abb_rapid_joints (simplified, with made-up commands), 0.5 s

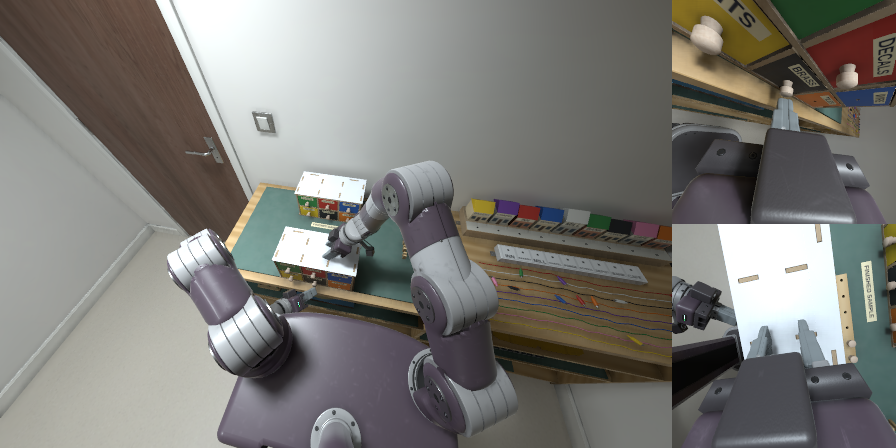R joints -30 47 4 109 -99 -26 44, 392 120 176, -1 51 -86, 100 0 -1, 40. L joints 52 74 45 107 -66 -71 5, 280 161 38, 71 -50 -50, 0 -71 70, 0. Torso joints 832. Base. Camera 10 16 869, 58 12 -81, 20 -98 0
T_ROB_R: MoveAbsJ [-30.3,46.5,3.6,109.2,-99.0,-26.4,44.1], v10, fine, tool0;
T_ROB_R: g_MoveTo 39.8;
T_ROB_L: MoveAbsJ [52.5,73.6,45.5,106.9,-66.0,-71.3,4.9], v10, fine, tool0;
T_ROB_L: g_MoveTo 0.0;
Set_torso [832.0];
Set_base [0.0,0.0,0.0];

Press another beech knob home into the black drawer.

T_ROB_R: MoveAbsJ [-30.8,47.7,4.4,108.3,-97.2,-25.4,42.2], v20, fine, tool0;
T_ROB_R: g_MoveTo 40.1;
T_ROB_L: MoveAbsJ [46.6,72.8,44.7,106.8,-62.9,-74.2,8.5], v50, fine, tool0;
Set_torso [830.9];
Set_base [-0.1,0.0,0.0];
